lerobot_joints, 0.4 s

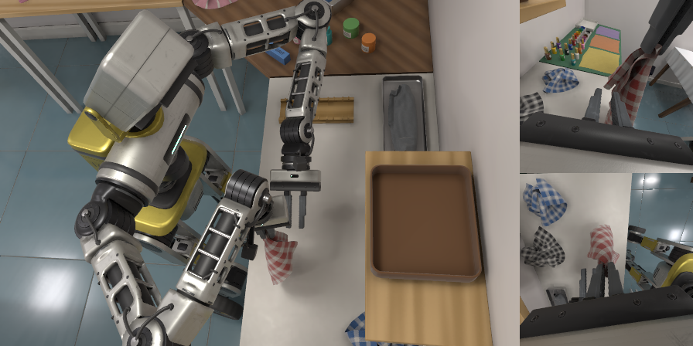R joints 106 39 -86 121 108 -95 147, 337 -110 311, 0 0 -100, -90 -45 0, 8. L joints 81 43 -101 126 50 -19 28, 370 -48 232, 22 -87 -44, -97 -25 0, 18. Torso joints 444. Base. Camera 592 -376 1222, -30 38 -88, 92 34 -17
{"right_j1.pos": 106.2, "right_j2.pos": 38.8, "right_j3.pos": -86.3, "right_j4.pos": 120.6, "right_j5.pos": 108.1, "right_j6.pos": -95.1, "right_j7.pos": 146.7, "right_grip.pos": 7, "left_j1.pos": 81.1, "left_j2.pos": 43.4, "left_j3.pos": -100.7, "left_j4.pos": 125.7, "left_j5.pos": 49.6, "left_j6.pos": -18.5, "left_j7.pos": 27.7, "left_grip.pos": 17, "t1.pos": 443.9, "forward.pos": 0.0, "left.pos": 0.0, "turn_left.pos": 0.0}

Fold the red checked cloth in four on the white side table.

{"right_j1.pos": 106.2, "right_j2.pos": 38.8, "right_j3.pos": -86.3, "right_j4.pos": 120.7, "right_j5.pos": 108.1, "right_j6.pos": -95.1, "right_j7.pos": 146.7, "right_grip.pos": 4, "left_j1.pos": 83.3, "left_j2.pos": 48.8, "left_j3.pos": -103.7, "left_j4.pos": 129.6, "left_j5.pos": 51.7, "left_j6.pos": -16.0, "left_j7.pos": 24.8, "left_grip.pos": 38, "t1.pos": 443.9, "forward.pos": 0.0, "left.pos": 0.0, "turn_left.pos": 0.0}
